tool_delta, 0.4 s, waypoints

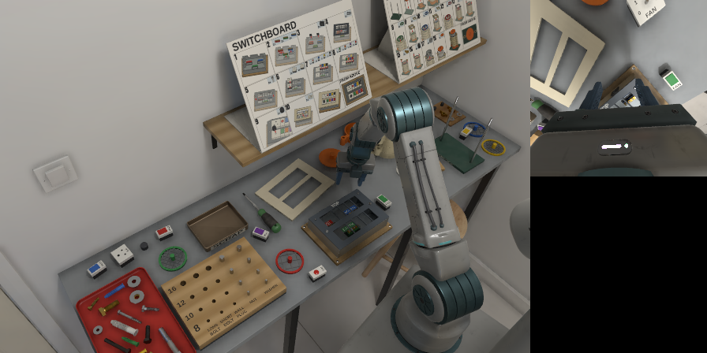R 276 1084 974, -4 99 11, 100 5 -5, 60. Base. Camera 1182, 0 74 68, 100 0 0

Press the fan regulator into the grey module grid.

R620556536504510442500 B500500500
